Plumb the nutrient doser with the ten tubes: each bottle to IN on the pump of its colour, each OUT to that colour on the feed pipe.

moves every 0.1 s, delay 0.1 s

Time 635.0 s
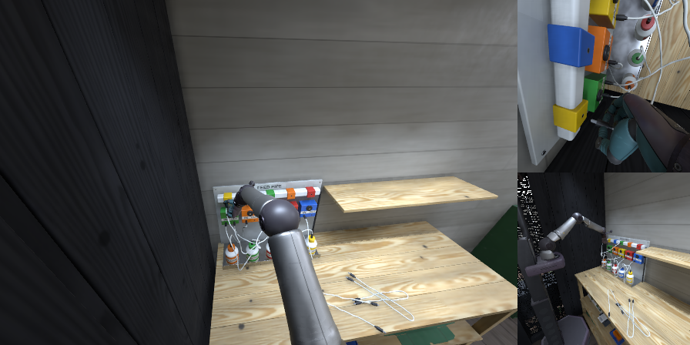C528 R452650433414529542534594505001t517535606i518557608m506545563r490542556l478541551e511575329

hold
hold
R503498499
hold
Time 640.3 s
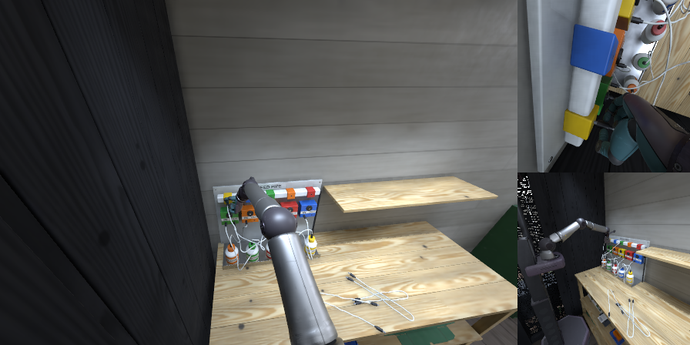C528 R453651439410530532534594505006t515532605i518561608m506545563r490543556l478542551e512586336

Rt501500501m500499506r500500504l500499503
Rr500500504
R500500498t501500501m500500506r500500505l500500503
Rm500500505r500499504l500500503
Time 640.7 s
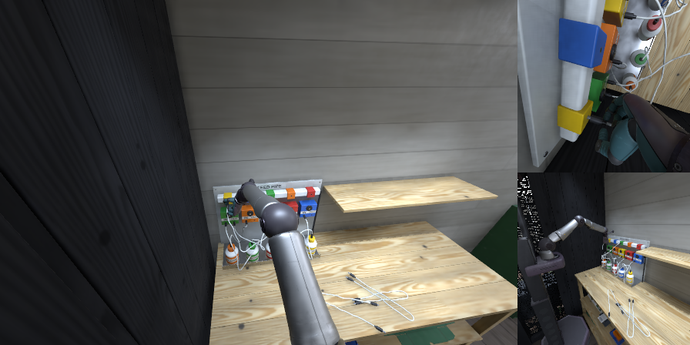C528 R452651436411529536533594504006t516532606i518562608m506544568r490542559l478541553e512581333

Rt501505500i500495500m500500506r500498506l501498506
Rt501505500
Ri500495500m500500502
Ri500500499
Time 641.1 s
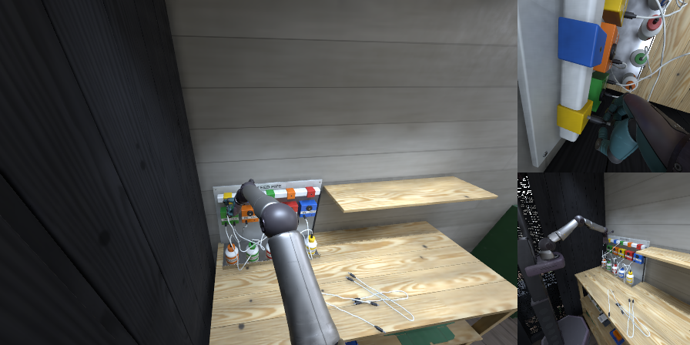C528 R451651436411529536533594504001t517535606i518559608m506543574r490541566l478539559e512581333

Rt500501500i500501499
Rt500496500i500499499
Rt501503496i502491496m500500499r500500498l501500499
R502499499t502514491i504482490m500500497r500500497l501500497
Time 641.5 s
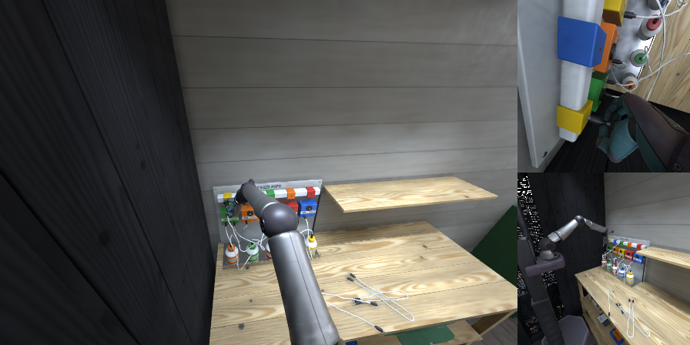C528 R451651436411529535533594504000t517537606i518559608m506543574r490540566l478539560e512581333

Rt504524483i506476482m500500497
Rt504525482i506476481m500500497r500500497l501500497
Rm500500497r500500497l501500497
Rm500500497
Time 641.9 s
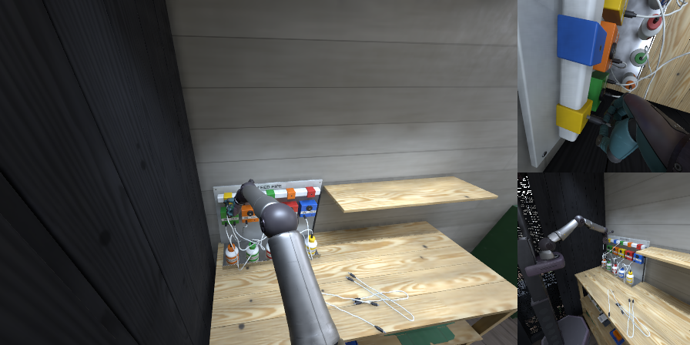C528 R451651436411529535533594504000t518539604i519553606m507543570r490540563l479539557e512581333

Rt503523484m500500497r500500497l500500498
Rt503523484i505477483m500500497r500501497l500500498
Rm500500497l500500498
Rt504524483i506476482m500500497r500501497l500501498
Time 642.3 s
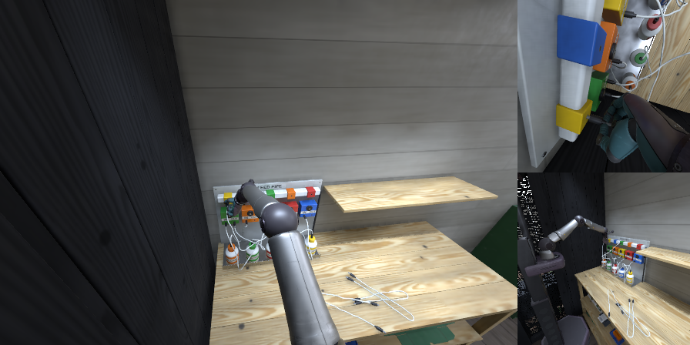C528 R451651436411530535533594504000t519540603i519553606m507544567r490540560l479539554e512581333

Ri506476481m500500497
Rm500501498r500501498
Rl500501499
Rm500501499r500501499
R502498500t504526479i507474478r500501499l500501499
R501498502t504527479l500501499
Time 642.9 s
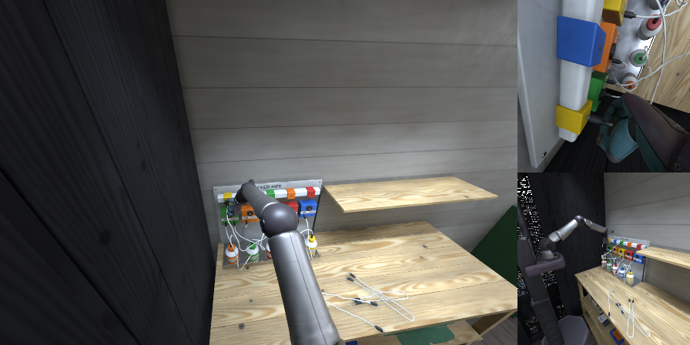C528 R452651436411530535533594504000t519540604i519554606m507545563r490542557l478541551e512581333

R500498505i507473477
R500497508
R500496509
hold
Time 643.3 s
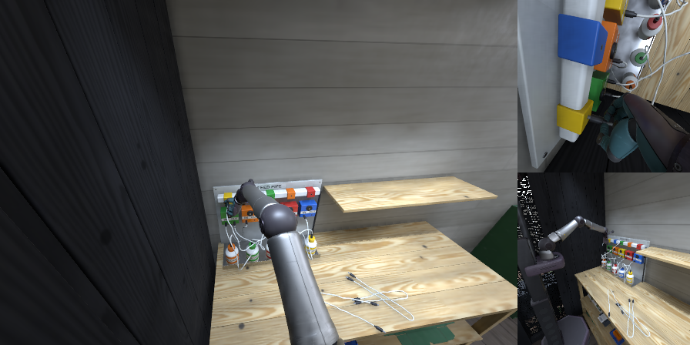C528 R451651437411530535533594504000t518541603i519554606m507545563r490543556l478542551e512583334

R501496507i507472478
hold
hold
R503496509
R503495511
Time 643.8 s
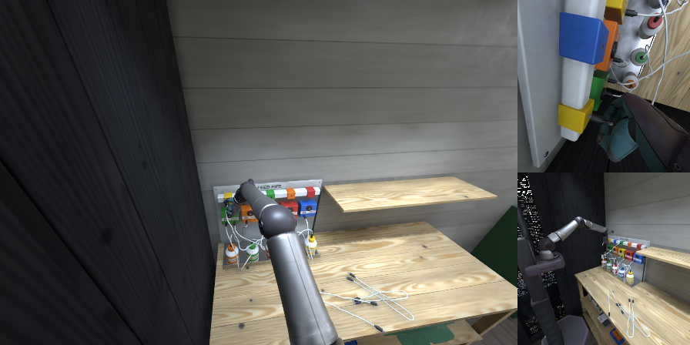C528 R450651438411530536533594503000t518542603i519555606m507545563r490543556l478542551e511584335

R503494512
R503494513
R503494513
Rt506524481
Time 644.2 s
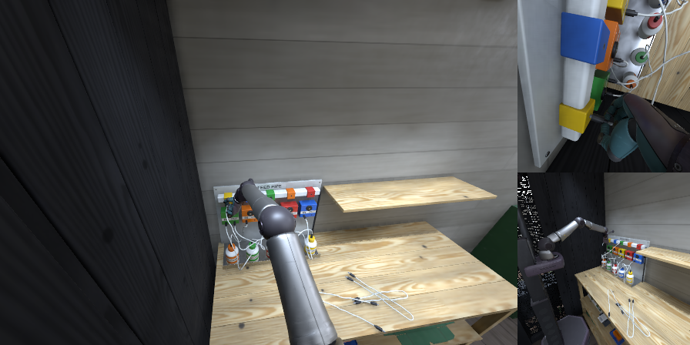C528 R450651439411530535533594503000t517543602i519554606m507545563r490543556l478542551e511585336

Rt506526476i507472474
Rt507527475
R505497505i508472473
hold
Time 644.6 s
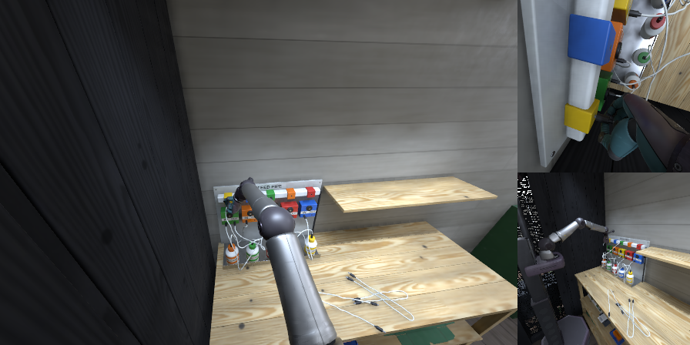C528 R450650440411529536533594503000t517544605i519552607m507545561r490543556l478542551e511586336

Ri508471472
hold
hold
hold
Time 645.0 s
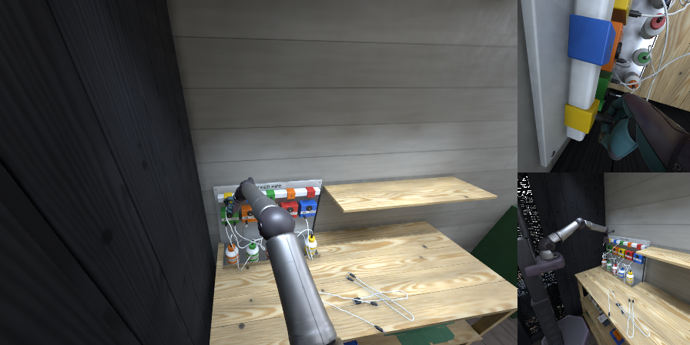C528 R450650440411529536533594504000t517544605i519552607m507545561r490543556l478542551e511586336

hold
R504498503
R503498501t507526475i508472473
Rt505519485i505479482m500500502r500499502l500499501
